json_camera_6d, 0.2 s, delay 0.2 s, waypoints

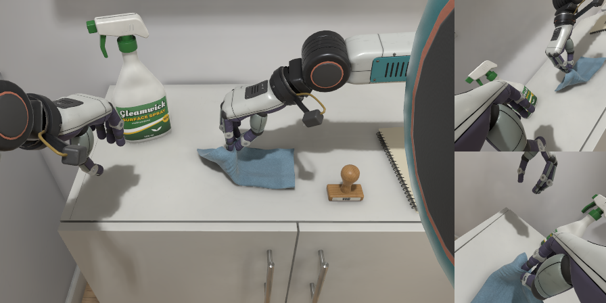R 16 -15 740, -15 68 72, -98 -17 -4, 0, tips 17 43 122, 23 57 122, 3 52 125, -13 47 120, -28 50 106. L -182 2 609, 7 60 80, -34 77 -54, 42, tips 15 -19 122, 21 -76 123, 4 -77 123, -12 -77 119, -27 -79 107. Camera 589, -3 -70 -71
{"right": {"position": [0.016, -0.015, 0.740], "rotation": [-0.099, 0.714, -0.693, -0.984, -0.174, -0.039], "gripper": 0.000, "thumb": [0.017, 0.043, 0.122], "index": [0.023, 0.057, 0.122], "middle": [0.003, 0.052, 0.125], "ring": [-0.013, 0.047, 0.120], "little": [-0.028, 0.050, 0.106]}, "left": {"position": [-0.182, 0.002, 0.609], "rotation": [0.938, 0.231, -0.258, -0.338, 0.770, -0.542], "gripper": 0.042, "thumb": [0.015, -0.019, 0.122], "index": [0.021, -0.076, 0.123], "middle": [0.004, -0.077, 0.123], "ring": [-0.012, -0.077, 0.119], "little": [-0.027, -0.079, 0.107]}}

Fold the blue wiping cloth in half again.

{"right": {"position": [0.007, -0.013, 0.744], "rotation": [-0.098, 0.711, -0.696, -0.985, -0.168, -0.034], "gripper": 0.000, "thumb": [0.021, 0.081, 0.097], "index": [0.019, 0.033, 0.111], "middle": [0.005, 0.035, 0.115], "ring": [-0.013, 0.047, 0.120], "little": [-0.028, 0.050, 0.106]}, "left": {"position": [-0.182, 0.002, 0.610], "rotation": [0.938, 0.228, -0.261, -0.338, 0.768, -0.544], "gripper": 0.042, "thumb": [0.015, -0.019, 0.122], "index": [0.021, -0.076, 0.123], "middle": [0.004, -0.076, 0.122], "ring": [-0.012, -0.078, 0.119], "little": [-0.027, -0.079, 0.107]}}
